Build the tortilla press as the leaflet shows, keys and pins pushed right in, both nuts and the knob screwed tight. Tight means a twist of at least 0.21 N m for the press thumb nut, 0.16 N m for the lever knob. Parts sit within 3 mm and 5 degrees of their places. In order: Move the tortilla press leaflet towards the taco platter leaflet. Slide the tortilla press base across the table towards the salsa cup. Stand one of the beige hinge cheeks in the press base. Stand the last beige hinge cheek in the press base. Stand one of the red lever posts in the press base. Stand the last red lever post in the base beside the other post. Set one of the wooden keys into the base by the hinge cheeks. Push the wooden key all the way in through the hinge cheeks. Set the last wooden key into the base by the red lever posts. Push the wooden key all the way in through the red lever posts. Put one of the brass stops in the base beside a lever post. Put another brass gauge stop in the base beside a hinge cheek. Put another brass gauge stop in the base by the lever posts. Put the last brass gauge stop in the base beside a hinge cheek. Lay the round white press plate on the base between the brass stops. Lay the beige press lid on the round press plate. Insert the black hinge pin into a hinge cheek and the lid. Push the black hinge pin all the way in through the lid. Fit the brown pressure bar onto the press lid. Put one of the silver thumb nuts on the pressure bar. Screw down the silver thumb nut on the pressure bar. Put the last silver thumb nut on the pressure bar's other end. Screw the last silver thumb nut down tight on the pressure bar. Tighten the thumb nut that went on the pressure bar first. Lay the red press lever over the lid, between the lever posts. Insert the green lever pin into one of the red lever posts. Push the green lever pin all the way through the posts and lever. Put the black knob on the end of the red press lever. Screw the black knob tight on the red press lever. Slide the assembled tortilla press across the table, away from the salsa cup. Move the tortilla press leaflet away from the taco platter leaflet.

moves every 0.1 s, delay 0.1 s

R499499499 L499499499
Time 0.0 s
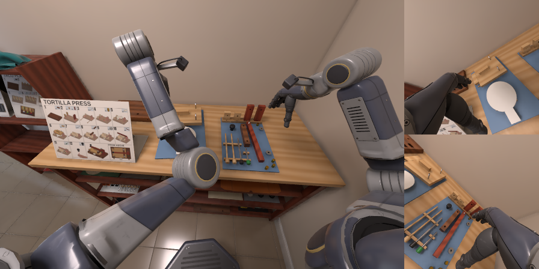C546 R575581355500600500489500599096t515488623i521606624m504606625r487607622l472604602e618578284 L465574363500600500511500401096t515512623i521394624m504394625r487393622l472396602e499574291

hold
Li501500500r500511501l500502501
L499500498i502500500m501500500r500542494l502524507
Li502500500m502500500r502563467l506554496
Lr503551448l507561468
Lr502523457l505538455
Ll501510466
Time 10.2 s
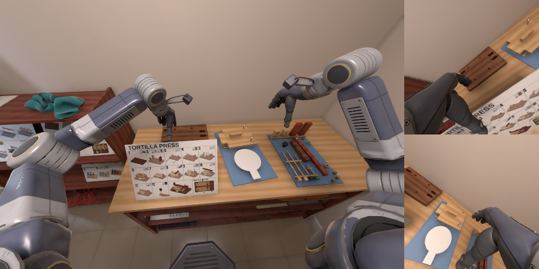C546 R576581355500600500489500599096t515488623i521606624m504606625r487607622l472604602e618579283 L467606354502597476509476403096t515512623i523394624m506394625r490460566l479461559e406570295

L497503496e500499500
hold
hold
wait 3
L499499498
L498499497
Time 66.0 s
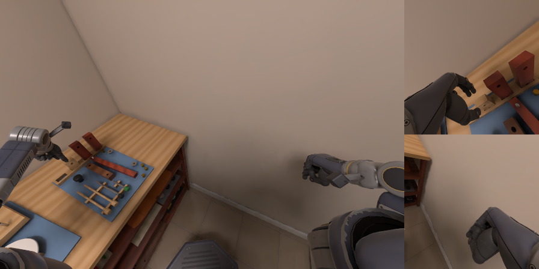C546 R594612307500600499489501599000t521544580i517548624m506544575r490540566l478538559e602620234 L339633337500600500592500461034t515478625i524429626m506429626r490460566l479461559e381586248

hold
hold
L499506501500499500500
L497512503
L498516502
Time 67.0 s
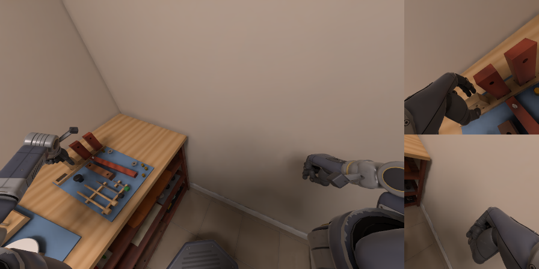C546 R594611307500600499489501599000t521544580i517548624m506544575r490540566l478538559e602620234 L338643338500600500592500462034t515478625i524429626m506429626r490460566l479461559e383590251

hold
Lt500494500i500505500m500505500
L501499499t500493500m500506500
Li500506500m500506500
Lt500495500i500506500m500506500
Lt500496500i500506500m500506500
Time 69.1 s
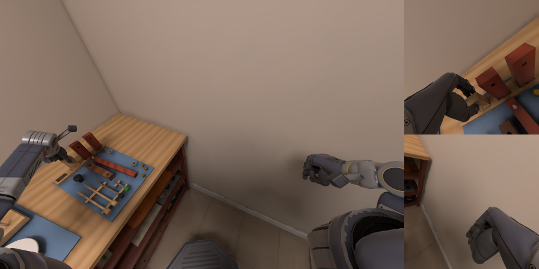C546 R594611307500600499489501599000t521544580i517548624m506544575r490540566l478538559e602620234 L338637338500600500592500461015t515469624i523439625m506439625r491460558l479460552e382586250

L501461499i499509497r499499499l500499499
L500459499
L501466499e496482502
L501476499r500498499
L500488499
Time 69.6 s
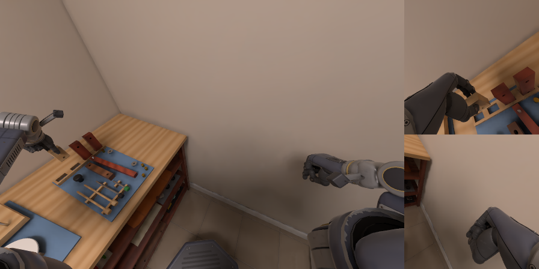C546 R594612307500600499489501599000t521544580i517548624m506544575r490540566l478538559e602620234 L338618338500600500592500461015t515469624i523439625m506439625r490459556l478459551e379578251

L500496499
hold
hold
B499500503
B494502511
B487503523
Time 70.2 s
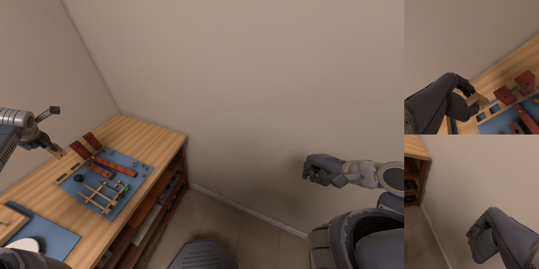C546 R594612307500600499489501599000t521544580i517548624m506544575r490540566l478538559e602620234 L338617338500600500592500461015t515469624i523439625m506439625r490457556l478459551e379577249

B481505535
B476506547
B470507556
B466507563
B463508569
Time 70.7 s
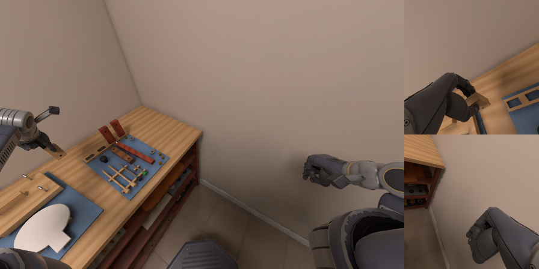C546 R594611306500600499489501599000t521544580i517548624m506544575r490540566l478538559e602620233 L338617337500600500592500462015t515469624i523439625m506439625r490457556l478459551e379577250

B461508574
B460508576
B460508576
B461508573
B463507569
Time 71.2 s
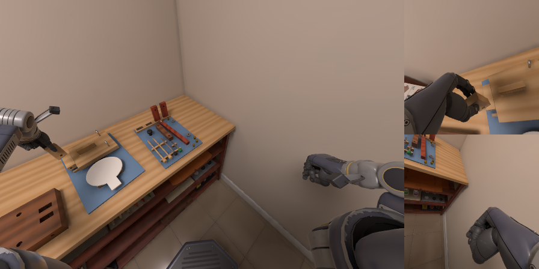C546 R594611307500600499489501599000t521544580i517548624m506544575r490540566l478538559e602620235 L338617338500600500592500461015t515469624i523439625m506439625r490457556l478459551e379577245

B467507563
B471507555
B476506545
B482504534
B488502523
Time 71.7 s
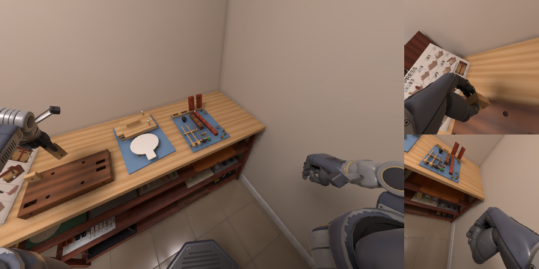C546 R594611308500600499489501599000t521544580i517548624m506544575r490540566l478538559e602620235 L338617338500600500592500461015t515469624i523439625m506439625r490457556l478459551e379577249

B495501511
hold
Lt500482494
hold
hold
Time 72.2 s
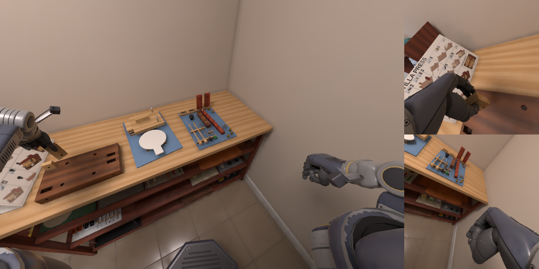C546 R594612307500600499489501599000t521544580i517548624m506544575r490540566l478538559e602620234 L338617338500600500592500461015t515469624i523439625m506439625r490457556l478459551e379577250

hold
hold
hold
hold
L497502487500507500500
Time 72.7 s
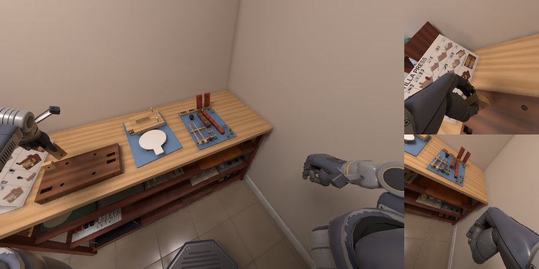C546 R594612307500600499489501599000t521544580i517548624m506544575r490540566l478538559e602620234 L338617338500600500592500461015t514469624i523439625m506439626r490457556l478459551e379577251

L493506473500515500500
L489512459500522500500
L487518451500528500500e503519445
L486522450501530500500e508519448
L488524455501529500500e511518459
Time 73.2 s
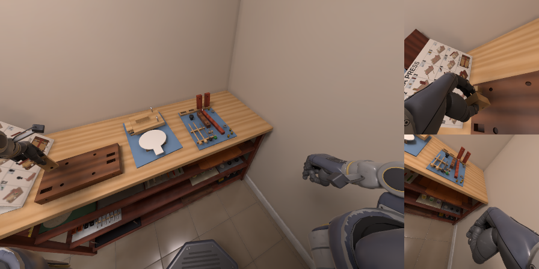C546 R594611307500600499489501599000t521544580i517548624m506544575r490540566l478538559e602620234 L334622322500600499576500435015t514469624i523439625m506439626r490457556l478459551e380584232

L491520466500523500500
L494514477500515500500
L498507488500508500500
hold
L501499499
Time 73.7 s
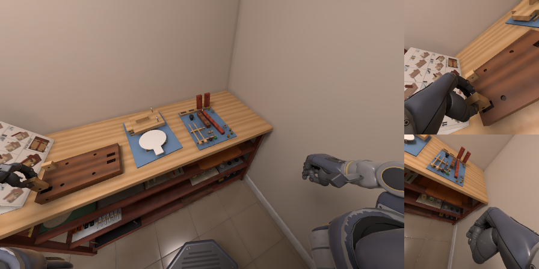C546 R594612307500600499489501599000t521544580i517548624m506544575r490540566l478538559e602620234 L330632306500600500547500412015t514469624i523439625m506439626r490457556l478459551e384591219

hold
L501499499
L502504498
L504508498501500499500
L503508498
L501507499
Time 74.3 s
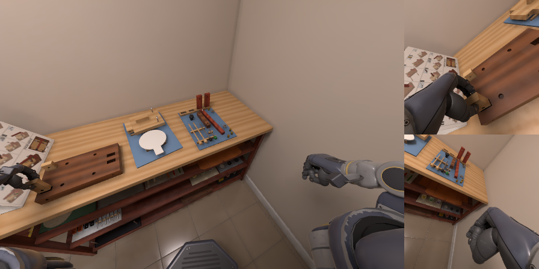C546 R594612307500600499489501599000t521544580i517548624m506544575r490540566l478538559e602620234 L331635306501600501547500412015t514469624i523439625m506439626r490457556l478459551e385593218

L501510499
L501513499t502483494
L501514499
L501513499
L501507499
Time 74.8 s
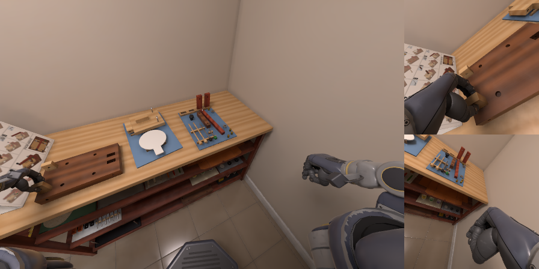C546 R594612307500600499489501599000t521544580i517548624m506544575r490540566l478538559e602620234 L331642306501600501547500412015t515469624i523439625m506439626r490457556l478459551e387596219

hold
L501499499
hold
Lt501487496i499507498m500507497
Lt500495499i500502499m500502499
Lt500501500i500499500m500499500
Lt500502500i500498500m500498500
Lt500503500i500497500m500497500
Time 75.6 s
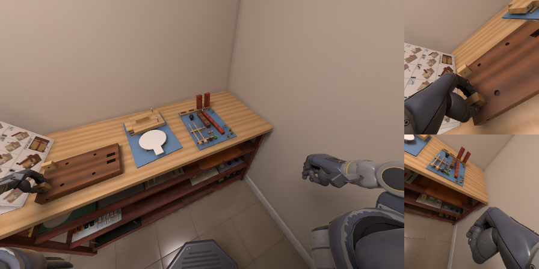C546 R594612307500600499489501599000t521544580i517548624m506544575r490540566l478538559e602620234 L331643306501600501547500412017t514470624i524438625m506438626r490457556l478459551e387597219

Lt500503500i500496500m500496500
L500499499m500496500r500500501l500500501
Lr500502504l500501503
Li500499500r500501503l501503504
Lt501500500i500499500r500502506l501502505
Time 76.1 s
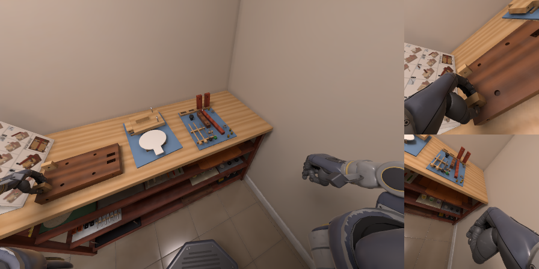C546 R594612307500600499489501599000t521544580i517548624m506544575r490540566l478538559e602620234 L331643306501600501547500412025t514474624i524434625m506433626r490458558l478459553e387597219

hold
Lr500500504l500500502
Lr500500502l500500502
L501497499r500500502
L501489499r500500502l500500502e496493498
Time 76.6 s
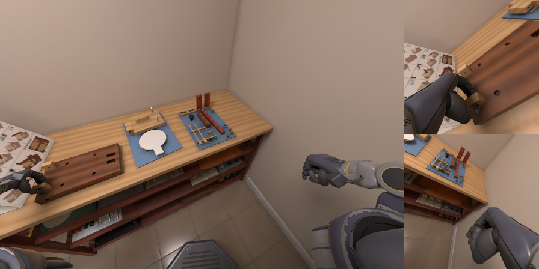C546 R594612307500600499489501599000t521544580i517548624m506544575r490540566l478538559e602620234 L331643306501600501547500412026t515474624i524433625m506433626r490459564l479461557e387597219

L501481499r500500502e495489497
L501478499e495489498
L501480499
L500488499
hold
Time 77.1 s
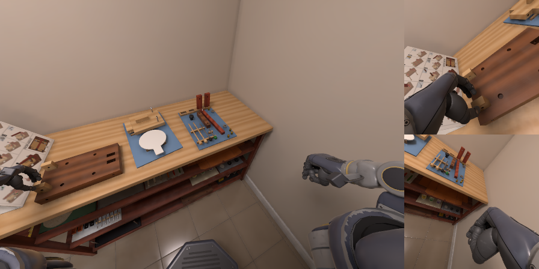C546 R594612307500600499489501599000t521544580i517548624m506544575r490540566l478538559e602620234 L331633306501600501547501412026t515474624i524433625m506433626r490459566l478461559e384592218

hold
hold
L501499499 B502500497
B507499489
B514498477
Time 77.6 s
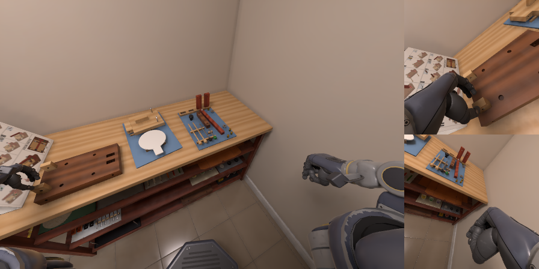C546 R594611308500600500489500599000t521544580i517548624m506544575r490540566l478538559e602620235 L331633306501600501547501412026t515474624i524433625m506433626r490459566l478461559e385592219

B522497465
B529496454
B535494445
B539493437
B543492430
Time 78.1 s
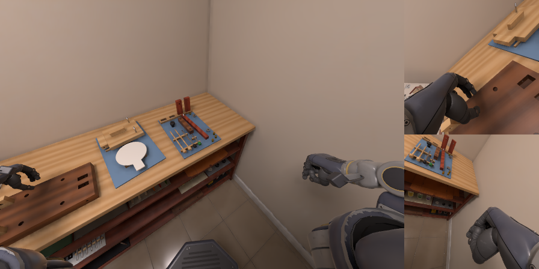C546 R594611307500600500489501599000t521544580i517548624m506544575r490540566l478538559e603620235 L331633306501600501547500412026t515474624i524433625m506433626r490459566l478461559e385592218

B545492426
B547491424
B547491425
B545492427
B543492430
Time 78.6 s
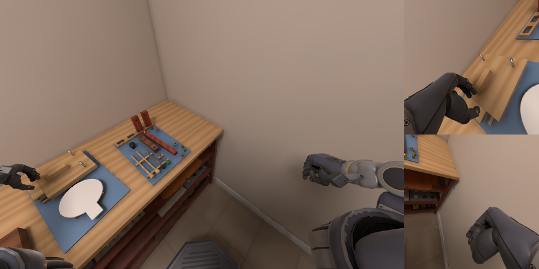C546 R594611307500600499489501599000t521544580i517548624m506544575r490540566l478538559e602620234 L331633306501600501547500412026t515474624i524433625m506433626r490459566l478461559e385592212

B540493436
B535494444
B528495453
B522496463
B515498475
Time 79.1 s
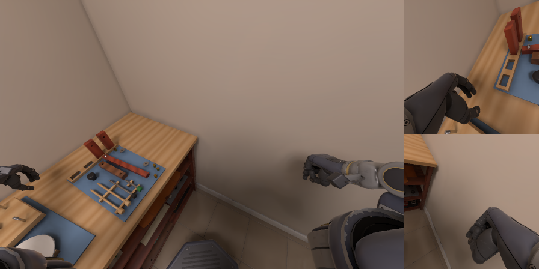C546 R594612307500600499489501599000t521544580i517548624m506544575r490540566l478538559e602620233 L331633305501600500547500412026t515474624i524433625m506433626r490459566l478461559e384592217

B508499488
hold
hold
hold
hold
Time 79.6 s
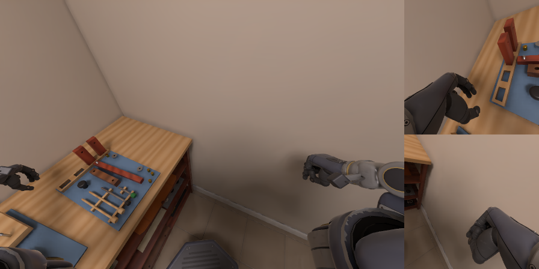C546 R594611307500600500489500599000t521544580i517548624m506544575r490540566l478538559e602620235 L331633306501600501547501412026t515474624i524433625m506433626r490459566l478461559e385592218

hold
hold
hold
hold
L507492507500495500500t500503500i500497500m500497500
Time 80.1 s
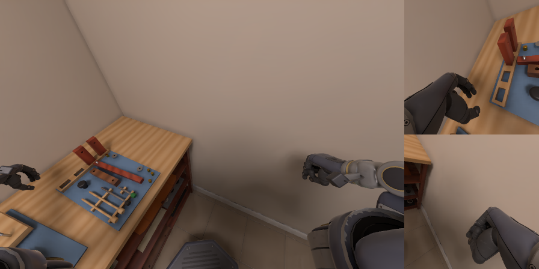C546 R594612307500600499489501599000t521544580i517548624m506544575r490540566l478538559e602620234 L331633306501600501547500412026t515474624i524433625m506433626r490459566l478461559e384592218

L514485518500489500500
L523480531500484500500
L529479540499480500500
L532479546499477501500
L533481547500476501500e493484549
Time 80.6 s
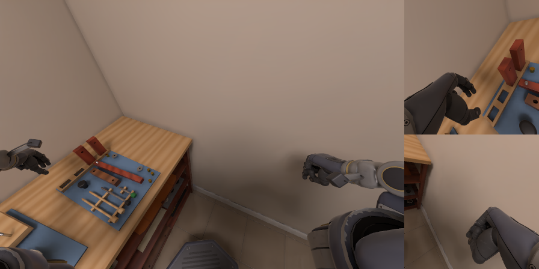C546 R594612307500600499489501599000t521544580i517548624m506544575r490540566l478538559e602620234 L343624324500600500572500431032t515477624i524430625m506430626r490459566l478461559e380587231

L533485546500477500500e497483554
L531488542500479500500e503486556
L524494532500483500500e506490545
L516499521500488500500
L508500510
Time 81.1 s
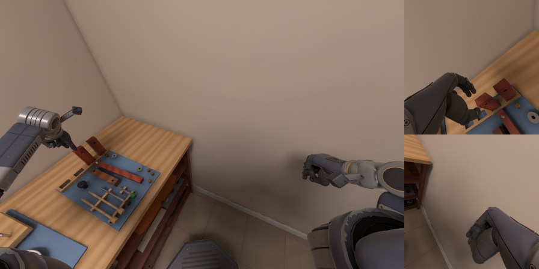C546 R594612307500600499489501599000t521544580i517548624m506544575r490540566l478538559e602620234 L356619343500600500591500458032t515477624i524430625m506430626r490459566l478461559e380580252

hold
hold
hold
L497509499501500500500
L494518499501499500500
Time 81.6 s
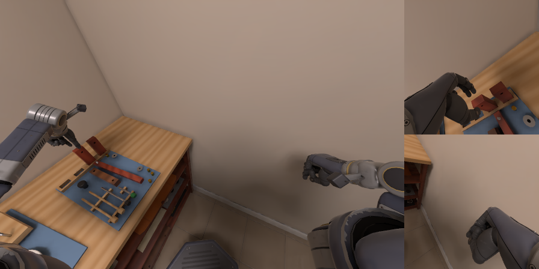C546 R594611307500600499489501599000t521544580i517548624m506544575r490540566l478538559e602620234 L356621345500600500592500461032t515477624i524430625m506430626r490459566l478461559e381581256

L495521499
L498519499
L500510499
L501502498
L501499499
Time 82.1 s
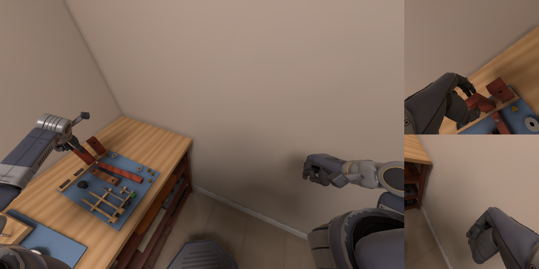C546 R594611307500600499489501599000t521544580i517548624m506544575r490540566l478538559e602620234 L355628345500600500592500462032t515477624i524430625m506430626r490459566l478461559e383585256

Lt500495500i500504500m500505500
Li500505500m500506500
Lt500495500i500505500m500506500
Lt500496500i500505500m500506499
Lt500496500i500505500m500506499
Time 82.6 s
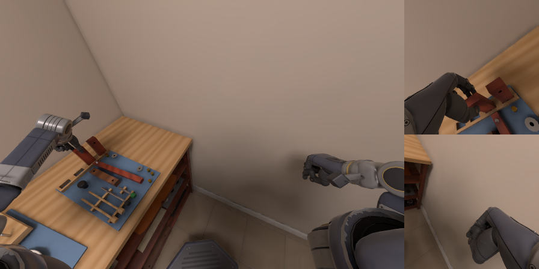C546 R594611307500600499489501599000t521544580i517548624m506544575r490540566l478538559e602620234 L355628345500600500592500462020t515471624i524436625m506437626r490459566l478461559e383585256

Lt500496500i500505500m500506500
Lt500501500i500505500m500499500
Lt500496499i500502499m500502499
Lt501488497i499504499m500504498r500500498l501500499
Lt502482495i499506498m500508497r500500497l501499497
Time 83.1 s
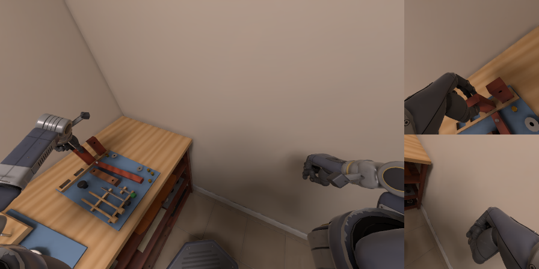C546 R594611307500600499489501599000t521544580i517548624m506544575r490540566l478538559e602620234 L355628345500600500592500462016t515471625i524439625m506439625r490459566l479461559e382585256

Lt502481494i499508497m500508496
Li498509497m499510496r500500497l501500497
Li498509497r500500497l500500498
Ll500500498
Lr500500497l500500498
